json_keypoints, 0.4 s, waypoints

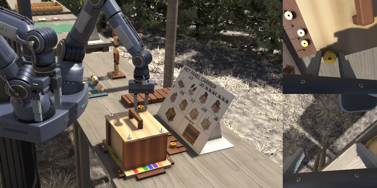R 269 -372 1141, 0 0 -100, 0 100 0, 110. L 441 100 956, 0 0 -100, -95 -30 0, 34. Base. Camera 800 -1221 1629, -24 88 -41, 96 27 2
{"right": {"points": [269.5, -372.0, 1261.0, 269.3, -437.0, 1141.1, 269.3, -307.0, 1141.0]}, "left": {"points": [441.8, 99.8, 1075.6, 415.7, 91.6, 955.7, 466.9, 107.9, 955.5]}, "base": [0.0, 0.0, 0.000]}

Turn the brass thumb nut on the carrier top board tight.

{"right": {"points": [269.4, -372.0, 1261.0, 269.2, -437.1, 1141.0, 269.2, -307.1, 1141.0]}, "left": {"points": [441.5, 99.8, 1076.0, 434.3, 92.2, 956.1, 447.7, 107.0, 956.0]}, "base": [0.0, 0.1, 0.000]}
